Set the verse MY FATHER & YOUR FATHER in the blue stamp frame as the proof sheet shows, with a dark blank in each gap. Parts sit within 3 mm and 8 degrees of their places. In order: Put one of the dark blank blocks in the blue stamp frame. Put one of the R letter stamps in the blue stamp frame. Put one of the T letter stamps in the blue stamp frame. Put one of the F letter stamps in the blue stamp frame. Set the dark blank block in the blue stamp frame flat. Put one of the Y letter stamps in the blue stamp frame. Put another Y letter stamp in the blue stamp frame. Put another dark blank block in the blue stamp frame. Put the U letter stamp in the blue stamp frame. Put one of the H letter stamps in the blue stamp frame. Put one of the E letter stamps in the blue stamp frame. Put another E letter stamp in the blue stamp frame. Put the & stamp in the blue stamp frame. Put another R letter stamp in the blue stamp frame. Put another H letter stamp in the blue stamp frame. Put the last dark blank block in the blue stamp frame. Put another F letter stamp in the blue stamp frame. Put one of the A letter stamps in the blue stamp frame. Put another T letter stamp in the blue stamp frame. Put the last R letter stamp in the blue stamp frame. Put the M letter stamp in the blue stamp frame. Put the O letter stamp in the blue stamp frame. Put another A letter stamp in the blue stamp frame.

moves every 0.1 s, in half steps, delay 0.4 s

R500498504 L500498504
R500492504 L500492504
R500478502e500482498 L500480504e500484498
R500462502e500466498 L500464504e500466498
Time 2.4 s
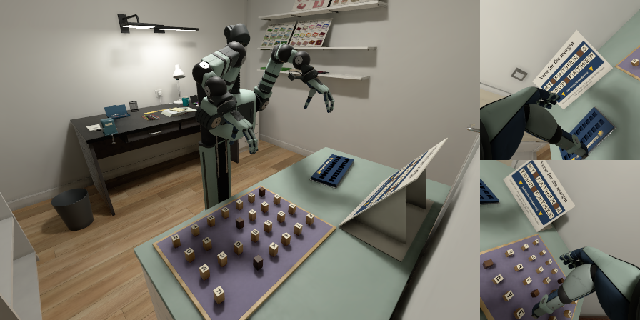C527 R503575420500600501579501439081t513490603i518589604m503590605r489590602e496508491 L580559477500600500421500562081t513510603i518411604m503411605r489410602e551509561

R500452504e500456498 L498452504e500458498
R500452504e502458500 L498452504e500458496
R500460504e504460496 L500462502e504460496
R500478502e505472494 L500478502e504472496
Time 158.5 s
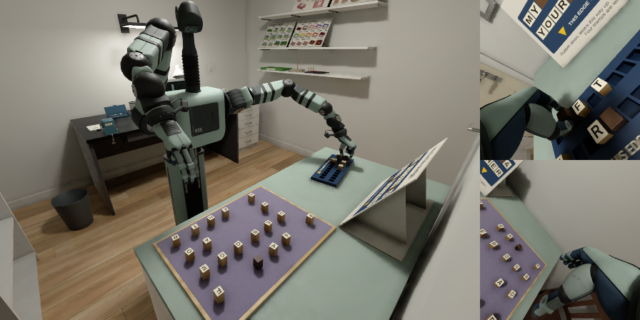C527 R467567367500600501566501425081t513490603i518589604m503590605r489590602e440493446 L637629507500600500420500560007t513474604i513447605m505463553r492464547e562550553

L496508502
L496508502
L498506500
L498504500
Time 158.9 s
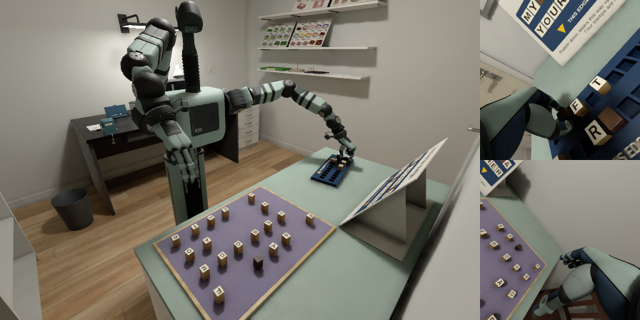C527 R467567367500600501566501425081t513490603i518589604m503590605r489590602e440493446 L637631506500600500419500559007t513474604i513447605m505463553r492464547e562550552

hold
Lt503485495
hold
hold
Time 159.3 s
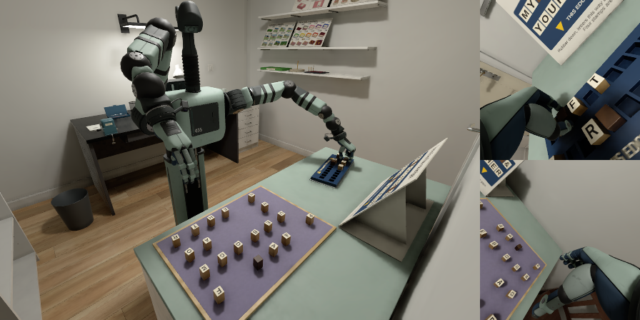C527 R467567367500600501566501425081t513490603i518589604m503590605r489590602e440493446 L637633507500600500419500559007t513474604i513447605m505463553r492464547e562551552

Lt500492498i501508498
L498500500t499500500i500499500
Lt499500500
Lt499500500i500499500
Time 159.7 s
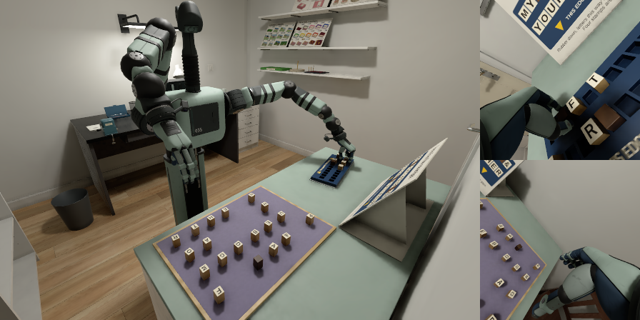C527 R467567367500600501566501425081t513490603i518589604m503590605r489590602e440493446 L637634507500600500419500559007t514474604i513447605m505463553r492464547e563551551

L498496502t500500499i500499500
L496490502t500501500i500499500
L496482500t500503500i500497500
L494472499i500498500
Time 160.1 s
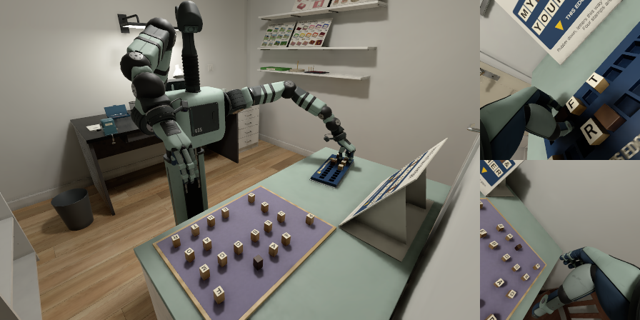C527 R467567367500600501566501425081t513490603i518589604m503590605r489590602e440493446 L637634507500600500419500559009t513476604i513445605m505463553r492464547e563551551

L487460492m500501502r500501502
L478450481500502500500t500502500i500499500m500500505r500501504
L458452459500504500500t500504500i500496500m500500505r500500505e490484515
L438464439500504500500t500504500i500496500m500500505r500501505
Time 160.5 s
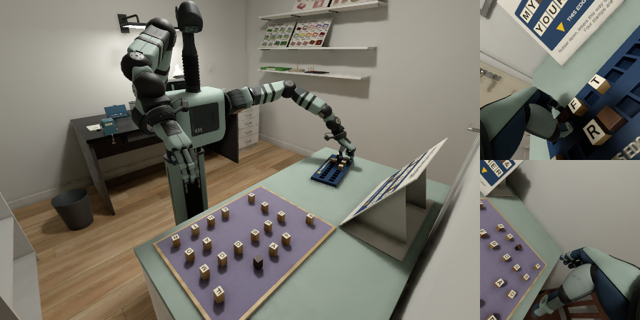C527 R468567367500600501566501425081t513490603i518589604m503590605r489590602e440493446 L637632507500600500419500559011t513477604i513444605m505463553r492464547e562551552

L424480425500506500500i500497500m500500505r500501504
L418490420500506500500r500501503
L417496418500506500500m500500502r500500502
L419496418500506500500
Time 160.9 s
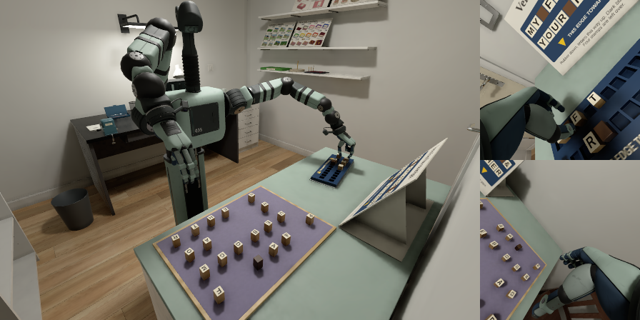C527 R467567367500600501566501425081t513490603i518589604m503590605r489590602e440493446 L631623500500600500420500560017t512481604i513440605m505463558r492465551e560547555

L417498418500506500500
L417498418500506500500
L419498418500506500500e509478439
L419496418500506500500e508480430
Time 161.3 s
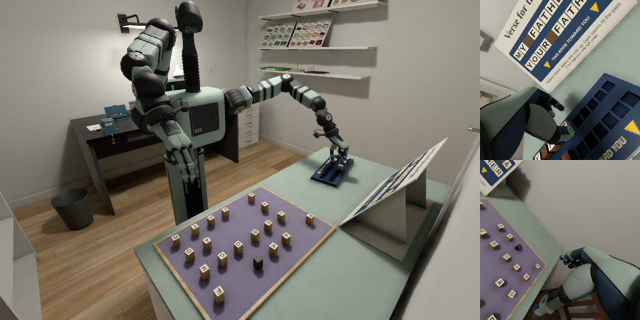C527 R467567367500600501566501425081t513490603i518589604m503590605r489590602e440493446 L616621486500600500422500563020t512483604i513438605m505463562r492466555e560544554

L419498418500506500500
L419498418500506500500
L419498418500506500500
L417496418500506500500
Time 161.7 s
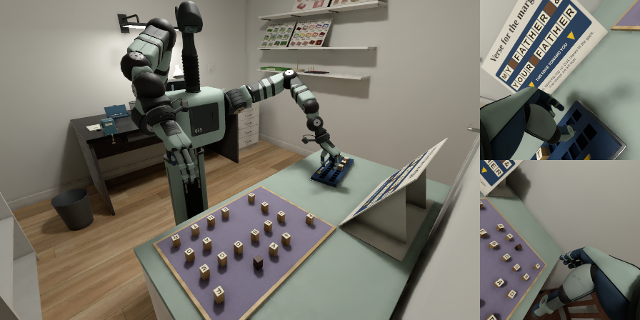C527 R467567367500600501566501425081t513490603i518589604m503590605r489590602e440493446 L597621466500600500426500567020t512483604i513438605m505463562r492466555e562538543

L417496418500506500500
L419496416498506500500e478492405
L419498416498506500500e473498404
L419498418500506500500e465500403
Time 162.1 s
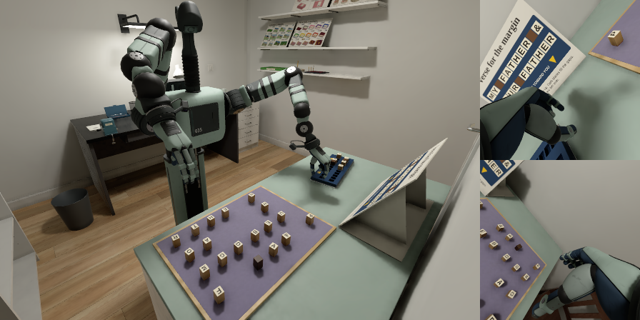C527 R467567366500600501566501425081t513490603i518589604m503590605r489590602e440493446 L580621448500600500429500570020t512483604i513438605m505463562r492466555e562533525

L419498418500506500500e458502407
L419498418500506500500e454506410
L420498421500506498500e449510416
L422498423498506500500
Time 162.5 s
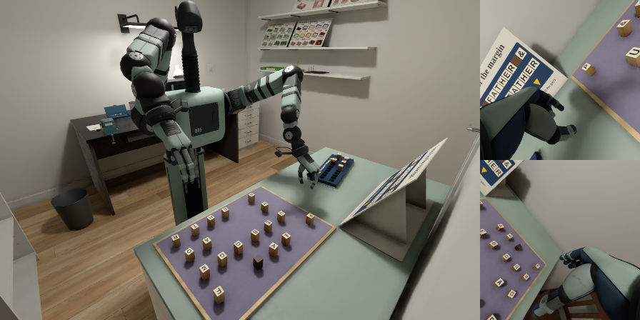C527 R467567366500600501566501425081t513490603i518589604m503590605r489590602e440493446 L563621430500600500432500573020t512483604i513438605m505463562r492466555e557530505

L435500436498506500500
L451500452
L467500470500502500500
L484500484
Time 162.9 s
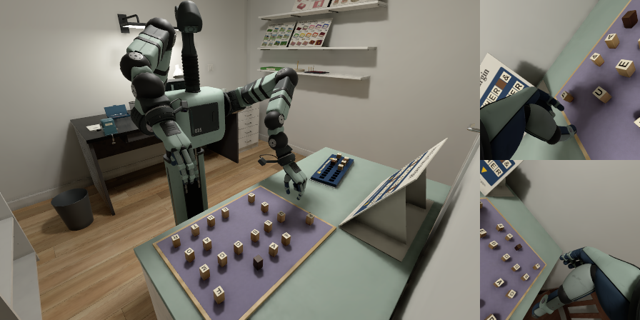C527 R467567366500600501566501425081t513490603i518589604m503590605r489590602e440493446 L548621415500600501435500576020t512483604i513438605m505463562r492466555e547531486

L494500495
L498500500
hold
hold
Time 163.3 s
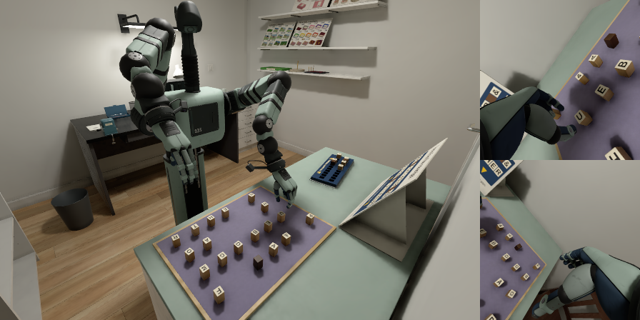C527 R467567366500600501566501425081t513490603i518589604m503590605r489590602e440493446 L537622404500600500437500577020t512483604i513438605m505463562r492466555e539533476

hold
hold
L502498504
hold
L502500504
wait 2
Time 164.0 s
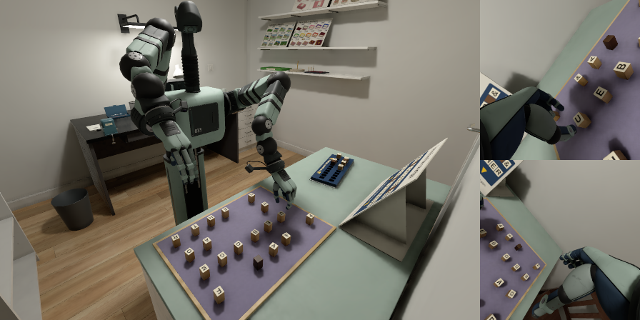C527 R467567366500600501566501425081t513490603i518589604m503590605r489590602e440493446 L536622403500600500437500578020t512483604i513438605m505463562r492466555e538533475

L500498502
L498506500
L498518498500502500500
L496534498500504500500t500499500i500501500
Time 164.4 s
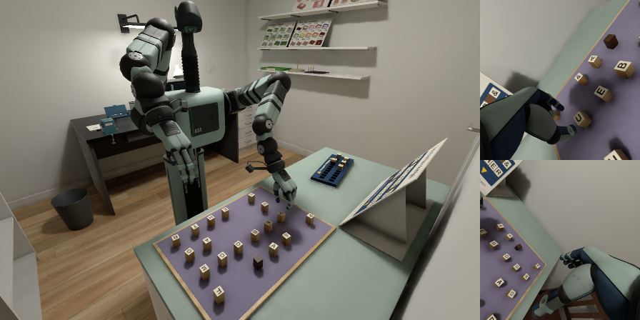C527 R467567366500600501566501425081t513490603i518589604m503590605r489590602e440493446 L537622403500600500437500578020t512483604i513438605m505463562r492466555e538533475

L498542498t501493499i501507499m500500499r500500499
L498542500t500498500i500503500m500500501r500500501
L500534502t500498500i500502500m500500501r500501500
L500522502t500494499i500506499m500500499r500500499
L498510502t500499500i500502500m499500500r499500500
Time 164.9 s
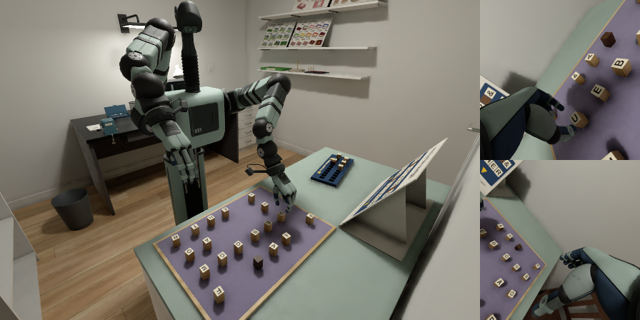C527 R467567366500600501566501425081t513490603i518589604m503590605r489590602e440493446 L536626403500600500438500578019t512483604i513438605m505463562r492466555e538536474

Lt500498501i500503501r500500501
Lt500499501i500497501m500500501
Lt500497501
Lt500498500i500504499
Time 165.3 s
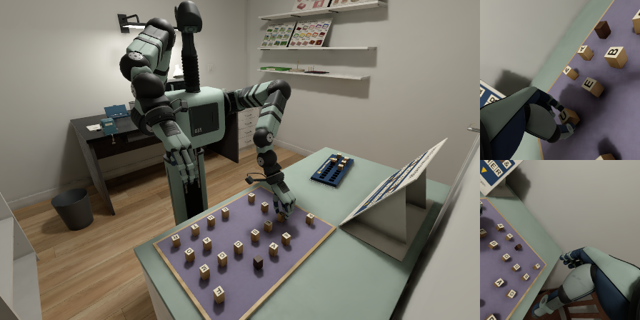C527 R467567366500600501566501425081t513490603i518589604m503590605r489590602e440493446 L536633402500600500438500579012t513478604i513443605m506463562r492466555e538540472

Lt501493498i501512497m500500498r500500498
Lt500498500i500503500m499500500r500500499
L500496502t500493498i500503499m500500499
L500486502t501486496i501509497m500500498r500499498
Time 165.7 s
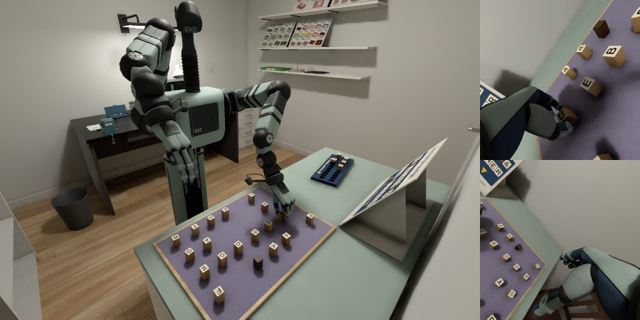C527 R467567366500600501566501425081t513490603i518589604m503590605r489590602e440493446 L536634402500600500438500579010t513476605i513443606m505463562r492466556e538541471

L502472504t501482494i502515495r500500497
L505454511i502516495m500500497
L514444522m500500497r500500498
L535444544500498500500r500500498e533464550
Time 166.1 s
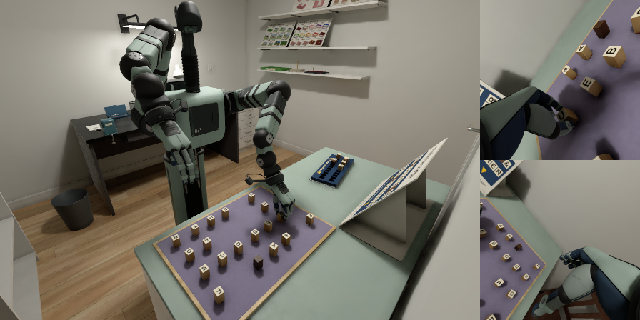C527 R467567366500600501566501425081t513490603i518589604m503590605r489590602e440493446 L536634402500600500438500579008t513475605i513446605m505463562r492466555e538541471

L555458569500496500500m500500497r500500498
L573474589500494500500
L579488601500494500500i503516494m500500498r500500498
L585496606500494500500m500500498
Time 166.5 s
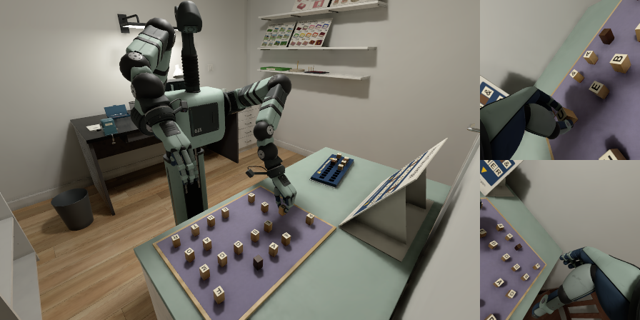C527 R467567366500600501566501425081t513490603i518589604m503590605r489590602e440493446 L537625404500600500438500579006t512473604i513446605m505463558r492466552e539534475

L583500606500494500500e554504611
L583500604502494500500m500499498r500499499e548512614
L583500604502494502500
L583500604500494500500
